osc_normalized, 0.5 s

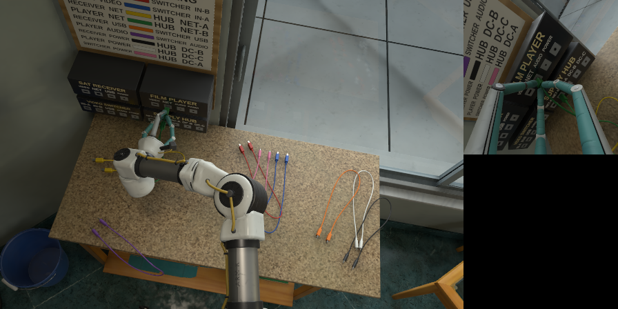R 767 103 293, 94 -6 -33, -33 2 -94, 9, tips 0 -15 199, 8 5 199, -7 4 199. Base. Camera 100 -101 1419, 45 -3 -89, 11 -99 8

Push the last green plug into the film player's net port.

[0.001, 0.000, 0.004, 0.010, -0.028, -0.004, 1.00, 0.000, 0.000, 0.000, 0.000, 0.000, 0.000, 0.000, 0.000, 0.000, 0.000, 0.000, 0.000]
